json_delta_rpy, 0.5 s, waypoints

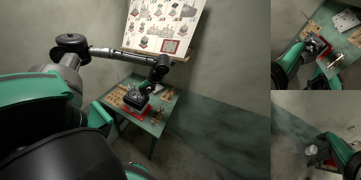R 378 -440 403, 0 0 -100, 100 0 0, 96, tips 15 -12 123, 21 106 124, 4 106 125, -13 107 122, -28 104 102. L 389 260 183, -1 -27 -96, -1 -96 27, 0, tips 33 -78 95, 29 -109 121, 5 -40 64, -10 -38 59, -22 -38 55. Base. Head 45 39. Camera 85 60 554, 51 54 -66, 70 -71 -4

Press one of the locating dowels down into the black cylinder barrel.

{"right": {"position": {"x": -0.1, "y": 0.0, "z": 0.0}}, "left": {"position": {"x": 0.3, "y": -1.6, "z": -11.6}, "rotation": {"roll": -0.4, "pitch": -0.3, "yaw": 0.5}, "thumb": {"thumb_x": 0.0, "thumb_y": 0.1, "thumb_z": 0.0}, "index": {"index_x": -0.9, "index_y": 0.2, "index_z": 0.7}, "middle": {"middle_x": 0.0, "middle_y": 0.4, "middle_z": 0.4}, "ring": {"ring_x": 0.0, "ring_y": -0.1, "ring_z": 0.4}, "little": {"little_x": 0.2, "little_y": -0.1, "little_z": -0.1}}, "base": {"forward": 0.1, "left": 0.0, "turn_left": 0.0}, "head": {"pan": 0.1, "tilt": 0.0}}
